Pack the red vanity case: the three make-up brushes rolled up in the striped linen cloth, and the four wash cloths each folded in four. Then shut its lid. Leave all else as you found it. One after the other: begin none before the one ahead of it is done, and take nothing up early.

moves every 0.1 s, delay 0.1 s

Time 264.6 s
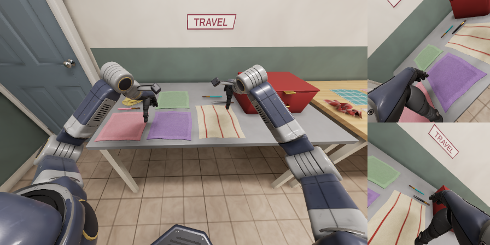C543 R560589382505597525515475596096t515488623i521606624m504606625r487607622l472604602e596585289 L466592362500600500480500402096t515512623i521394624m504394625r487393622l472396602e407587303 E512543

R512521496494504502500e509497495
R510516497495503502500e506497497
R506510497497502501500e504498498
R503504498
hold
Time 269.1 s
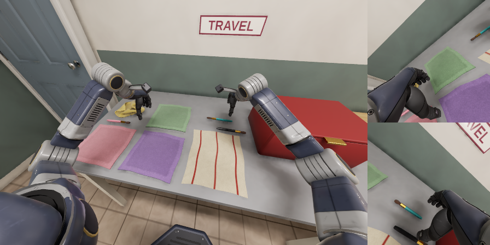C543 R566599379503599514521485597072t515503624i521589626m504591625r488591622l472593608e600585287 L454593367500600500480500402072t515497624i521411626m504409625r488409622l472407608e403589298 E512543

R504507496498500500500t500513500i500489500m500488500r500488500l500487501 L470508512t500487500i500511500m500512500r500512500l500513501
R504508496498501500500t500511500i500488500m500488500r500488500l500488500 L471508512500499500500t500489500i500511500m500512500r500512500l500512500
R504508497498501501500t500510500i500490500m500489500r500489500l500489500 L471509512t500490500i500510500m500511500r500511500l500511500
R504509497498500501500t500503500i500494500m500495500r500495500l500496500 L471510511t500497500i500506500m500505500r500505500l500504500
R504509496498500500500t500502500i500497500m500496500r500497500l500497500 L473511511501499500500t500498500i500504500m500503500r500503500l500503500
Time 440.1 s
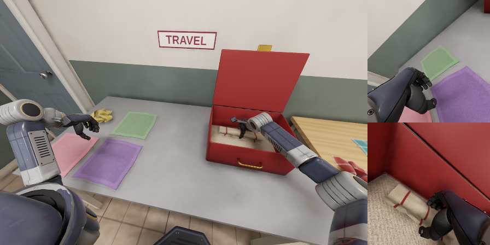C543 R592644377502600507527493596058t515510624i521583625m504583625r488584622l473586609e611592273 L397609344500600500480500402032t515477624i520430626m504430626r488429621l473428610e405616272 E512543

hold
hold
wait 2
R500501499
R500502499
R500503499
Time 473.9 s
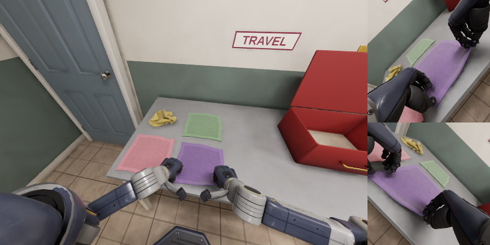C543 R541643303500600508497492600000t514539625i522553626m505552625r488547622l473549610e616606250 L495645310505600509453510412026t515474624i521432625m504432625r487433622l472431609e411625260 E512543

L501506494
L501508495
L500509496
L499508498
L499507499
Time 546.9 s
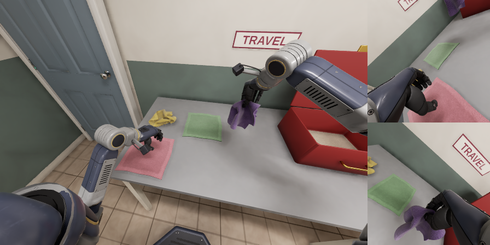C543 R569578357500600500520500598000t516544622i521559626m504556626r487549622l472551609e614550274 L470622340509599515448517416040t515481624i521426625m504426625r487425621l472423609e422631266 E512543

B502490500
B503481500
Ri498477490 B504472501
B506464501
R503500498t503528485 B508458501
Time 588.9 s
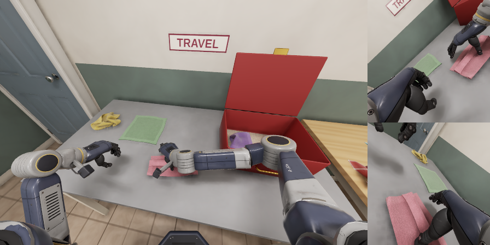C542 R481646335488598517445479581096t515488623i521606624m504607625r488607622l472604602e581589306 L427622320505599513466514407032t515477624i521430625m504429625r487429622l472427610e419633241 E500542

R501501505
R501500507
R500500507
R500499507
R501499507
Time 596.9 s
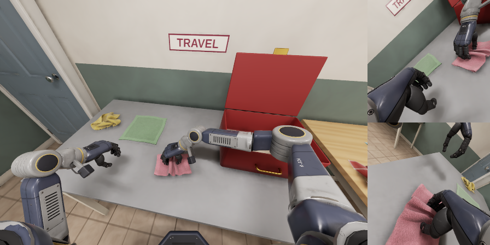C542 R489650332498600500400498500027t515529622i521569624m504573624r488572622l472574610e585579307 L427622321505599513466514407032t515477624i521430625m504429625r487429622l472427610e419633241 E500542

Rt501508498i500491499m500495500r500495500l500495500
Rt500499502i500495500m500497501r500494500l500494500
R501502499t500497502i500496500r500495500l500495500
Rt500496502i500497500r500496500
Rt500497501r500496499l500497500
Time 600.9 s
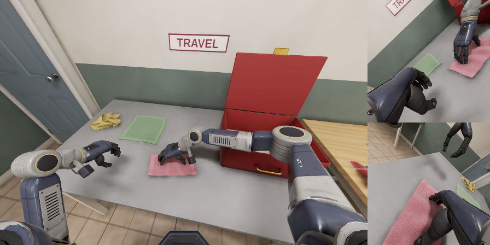C542 R489651332498600500400498500096t516486622i521604625m504610625r488607621l472605602e585579307 L427622320505599513466514407032t515477624i521430625m504429625r487429622l472427610e419633241 E500542

Rt500508503m500496501
Rt500508502i501502499m500496500
Ri501503499
Ri501504499
Rt499504500i500505498
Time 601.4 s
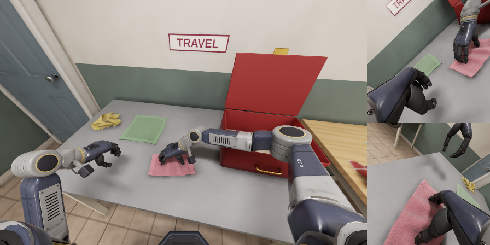C542 R489651332498600500400498500096t516492624i521603625m504605625r488607621l472605602e585579307 L427622321505599513466514407032t515477624i521430625m504429625r487429622l472427610e419633241 E500542

Rt499503500i500504498
Rt499502500i500503499
Rm500499500
Rt500501500i500500501m500500501
Rt500500499i500498501
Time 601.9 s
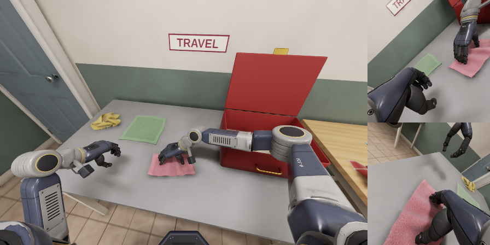C542 R489651332498600500400498500096t515492624i522608623m504605625r488607621l472605602e585579307 L427622321505599513466514407032t515477624i521430625m504429625r487429622l472427610e419633241 E500542

hold
hold
hold
Rt500501501m500501500
Ri499499501
hold
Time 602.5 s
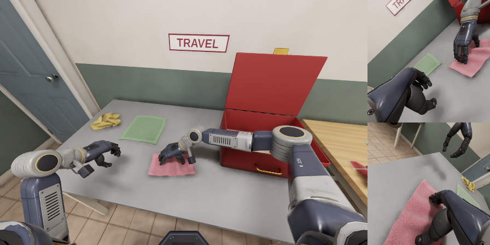C542 R489651332498600500400498500096t515491623i522607624m504605626r488607621l472605602e585579307 L427622321505599513466514407032t515477624i521430625m504429625r487429622l472427610e419633241 E500542

Rm500501499
hold
hold
Rm500501500
hold
Ri501502499
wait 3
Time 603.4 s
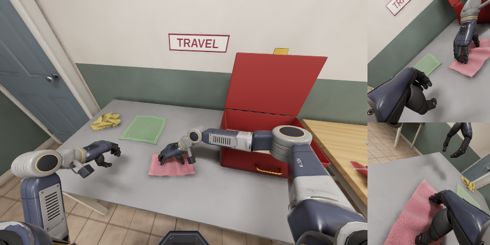C542 R489651332498600500400498500096t515492623i521604625m504606625r488607621l472605602e585579307 L427622321505599513466514407032t515477624i521430625m504429625r487429622l472427610e419633241 E500542

Ri500504499
hold
Rt501500500i500504499
Ri500502499
Ri499500500
Ri500499501
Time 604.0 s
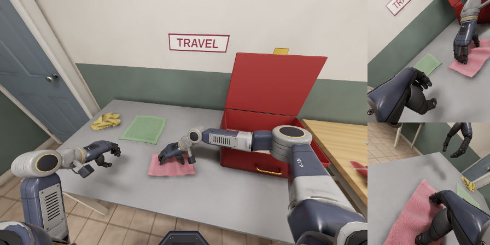C542 R489651332498600500400498500096t516492623i521606624m504607625r488607621l472605602e585579307 L427622321505599513466514407032t515477624i521430625m504429625r487429622l472427610e419633241 E500542

hold
Rm500500501
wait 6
Rm500500499
hold
hold
hold
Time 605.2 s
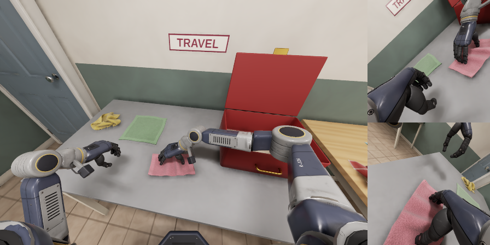C542 R489651332498600500400498500096t516492623i521606624m504607625r488607621l472605602e585579307 L427622321505599513466514407032t515477624i521430625m504429625r487429622l472427610e419633241 E500542

hold
hold
hold
Rt500501500m500500501
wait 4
Ri499499500
Ri499498500
Ri499497501
Ri500496501
Ri500496502
Ri500495501
Ri500495501m500499499
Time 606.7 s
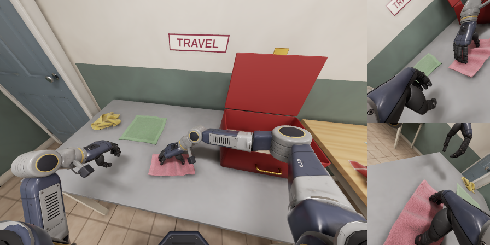C542 R489651332498600500400498500096t515491623i520602625m504607626r488607621l472605602e585579307 L427622321505599513466514407032t515477624i521430625m504429625r487429622l472427610e419633241 E500542

hold
R501499499
R501498499i501497501
R500497498i501497501
R500495498i500497501m500501501
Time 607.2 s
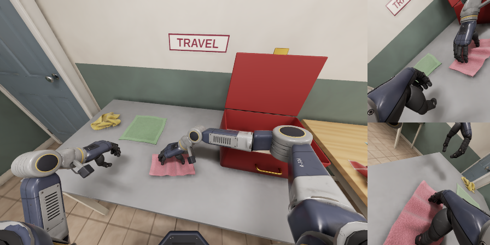C542 R489650332498600500400498500095t515492623i521598626m504606625r488607621l472605602e585579307 L427622320505599513466514407032t515477624i521430625m504429625r487429622l472427610e419633241 E500542

R500493498t501500500
R501493498t500497500i500506498
R501493498t499496500i500509498
R500494499
R500497499501500499500i500504499
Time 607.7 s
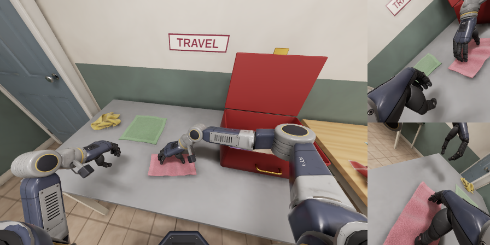C542 R489647331498600500400498500096t515488623i521605624m504607626r488607621l472605602e586577307 L427622320505599513466514407032t515477624i521430625m504429625r487429622l472427610e419633241 E500542

hold
R501500499500500500500
Ri500502499
hold
hold
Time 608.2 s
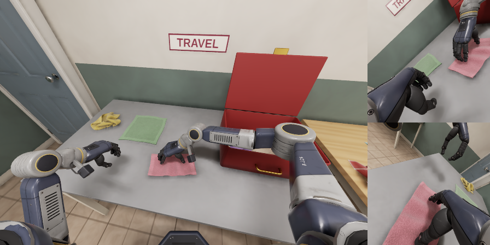C542 R489647331499600500400499500096t515488623i521602626m504607626r488607621l472605602e586577307 L427622320505599513466514407032t515477624i521430625m504429625r487429622l472427610e419633241 E500542

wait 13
Rt500504501i500501500m500498500r500498500l500499501
Rt500514502i500493500m500490500r500489500l500493504
Rt500516501i500491500m500488500r500487500l500491505
Rt500513500i500490499m500489499r500488500l500492504
R500500498t500509499i500491499m500489499r500487500l500491504
R500500498500500501500t500512500i500489500m500488500r500487500l500490503
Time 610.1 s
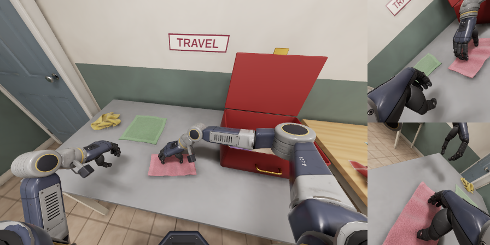C542 R489647331499600500400499500073t515505624i521591625m504594625r488593621l472596607e586577307 L427622320505599513466514407032t515477624i521430625m504429625r487429622l472427610e419633241 E500542

Rt500508500i500488500m500488500r500488500l500490502
Rt500506500i500495500m500489500r500495500
R500500499t500503500i500496500m500495500r500496500l500496500
Rt500501500m500501500r500495500l500493500
Rt501512499i500492500m500499500r500494500l500492500
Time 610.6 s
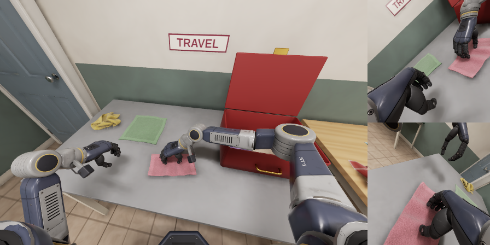C542 R489647331498600500400498500050t515514624i521580625m504579625r488580621l472584609e586577307 L427622320505599513466514407032t515477624i521430625m504429625r487429622l472427610e419633241 E500542

Rt500503500i500498500r500496500l500495500
Rt501513498i500493499m500494499r500497500l500496500
R500500498t500495500i500503500m500499500r500503500l500503500
hold
hold
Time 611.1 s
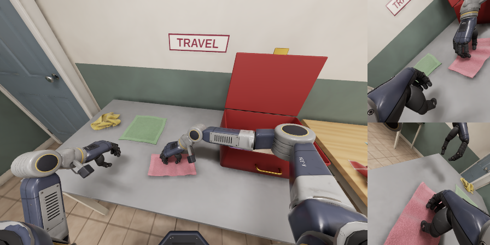C542 R489647331498600500400498500039t515522624i521575625m504577625r488576621l472578609e586577307 L427622320505599513466514407032t515477624i521430625m504429625r487429622l472427610e419633241 E500542

R501499499500500501500
hold
hold
hold
R500501499
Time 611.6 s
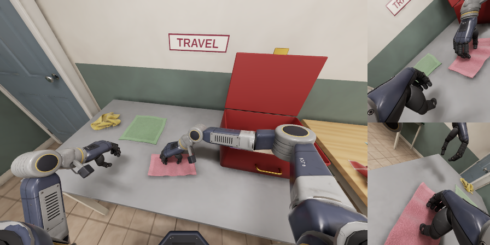C542 R489647331497600500400497500047t515516624i521578625m504578625r488578621l472580609e586578306 L427622320505599513466514407032t515477624i521430625m504429625r487429622l472427610e419633241 E500542

R500503499
R500504499500500499500
R500504499
hold
hold
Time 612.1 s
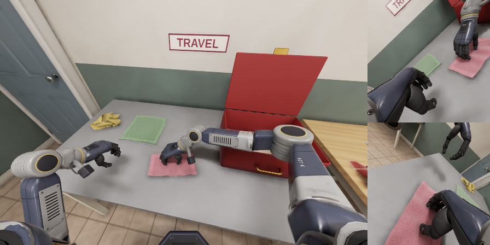C542 R489649331498600500400498500047t515516624i521578625m504578625r488578621l472580609e586579307 L427622320505599513466514407032t515477624i521430625m504429625r487429622l472427610e419633241 E500542

hold
R501500499
R501501499
R501502499
R500502499
R500501499
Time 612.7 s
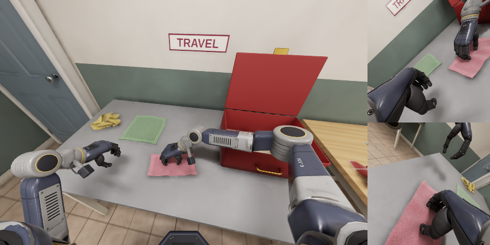C542 R489650331498600500400498500047t515516624i521578625m504578625r488578621l472580609e586579306 L427622320505599513466514407032t515477624i521430625m504429625r487429622l472427610e419633241 E500542

hold
Rt500500501
hold
Ri501500500
R501501499t500505500i500495500m500495500r500495500l500496500
hold
R501502499t500505500i500495500l500496500
Rt500505500i500495500m500496500r500495500l500496500
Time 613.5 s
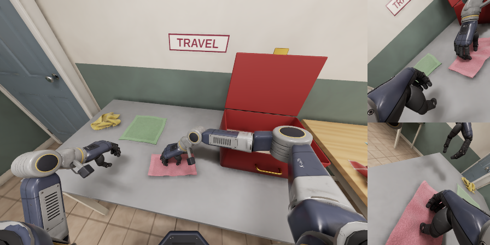C542 R489650331498600500400498500039t515519625i521573625m504574625r488573621l472576609e586579307 L427622320505599513466514407032t515477624i521430625m504429625r487429622l472427610e419633241 E500542

R500502499t500505500i500495500m500496501r500495500l500495500
R500503499t500506500i500494500m500496501
Rt500506500i500494500m500495500r500495500l500495500
R501502499t500506500i500494500m500494500r500495500l500495500
Rt500507500i500494500m500494500l500495500
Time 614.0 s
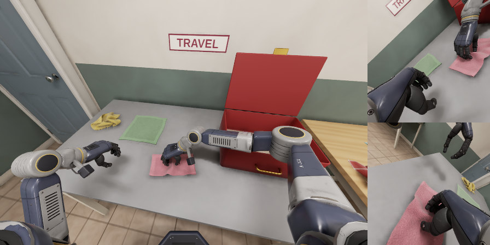C542 R488650331498600500400498500028t515524625i521567626m504567625r488566621l472569609e585580307 L427622321505599513466514407032t515477624i521430625m504429625r487429622l472427610e419633241 E500542

Rt500507500i500493500m500495500r500495500l500495500
Rt500507499i500493499m500494499r500495500l500495500
R501502499t500508499i500493499m500494499r500495500l500494500
Rt500508499i500493499m500495500r500495500l500494500
Rm500495500r500495500l500494500
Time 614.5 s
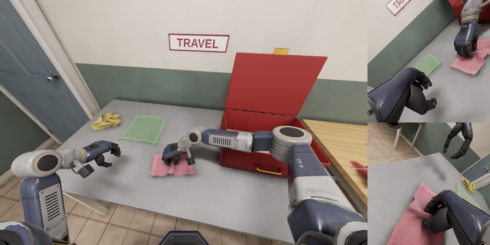C542 R489650331498600500400498500014t515530625i521559626m504560625r488559622l472561609e585580307 L427622321505599513466514407032t515477624i521430625m504429625r487429622l472427610e419633241 E500542

Rt500501499i500494500m500495500r500495500l500494500
Ri500493499m500494499r500495500l500494500
Ri500493499m500494499r500495500l500494500
Ri500492499m500494500r500495500l500494500
Rm500494500r500495500l500495500
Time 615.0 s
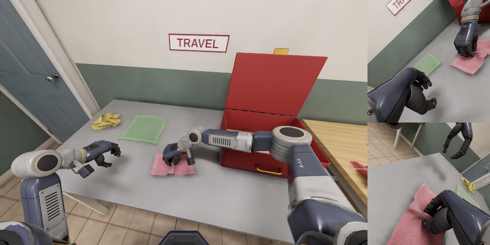C542 R488650331498600500400498500012t514528625i521554626m504555626r488552622l472552610e585580307 L427622321505599513466514407032t515477624i521430625m504429625r487429622l472427610e419633241 E500542

Ri500493498m500494499r500495500
Rt501505499i500497499m500498499
Rt502519495i499491496m500495497
R502502499t503532489i498485493m501492495
Rt505540483i497480490m501489494
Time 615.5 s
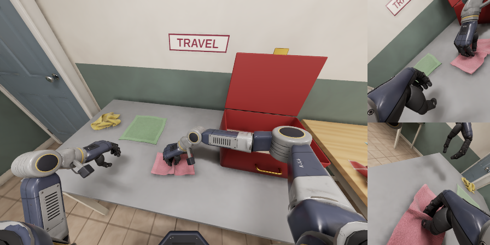C542 R488650331498600500400498500007t515529624i522550625m504553626r488548622l472549610e585580307 L427622321505599513466514407032t515477624i521430625m504429625r487429622l472427610e419633241 E500542

hold
hold
Ri497480491m501488495
Ri497479490m501488494
Rt504537484i497479490m501487494
Rt504538483i498479489m500487494
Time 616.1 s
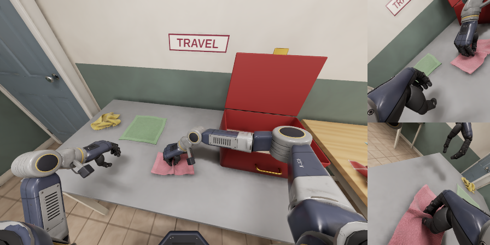C542 R488650331498600500400498500005t515531624i521550625m505552626r488547622l472549610e585580307 L427622321505599513466514407032t515477624i521430625m504429625r487429622l472427610e419633241 E500542

hold
Ri497478489
Rt505538483m503487494
hold
hold
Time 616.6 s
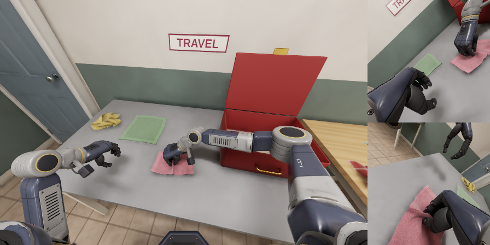C542 R488650331498600500400498500004t516532625i522550626m503551626r488547622l472549610e585580307 L427622321505599513466514407032t515477624i521430625m504429625r487429622l472427610e419633241 E500542

Rt504539482i496478489
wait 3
R501503499
hold
hold
R501495499t503536484i496479490
R501489499t503535485i497480491m501488494
R501482499t503533486i497481491
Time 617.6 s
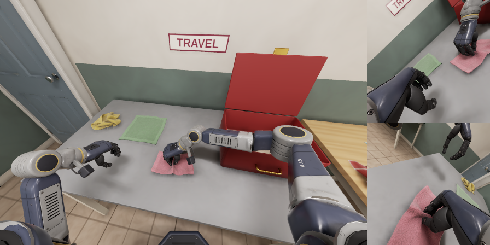C542 R489648331498600500400498500004t516532625i522550626m505551627r488547622l472549610e586578307 L427622321505599513466514407032t515477624i521430625m504429625r487429622l472427610e419633241 E500542

R501475498
R501472498t502533487i498482492e503484501
R501472499t502532488m496489495e502484501
R501472500e503486500
R501472500e502487500
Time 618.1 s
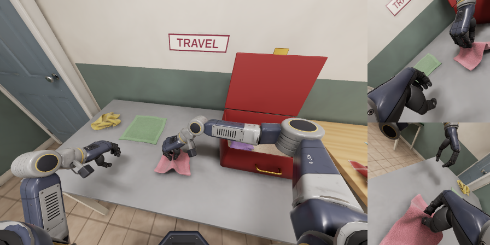C542 R489633331498600500400498500004t516531625i521550626m504550627r488547622l472549610e588570307 L427622320505599513466514407032t515477624i521430625m504429625r487429622l472427610e419633241 E500542

R502473500i498482492m501489494e502485500
R502473500e502486500
R503473500e504487498
R503473500i497483492e502489499
R502479500e501490499
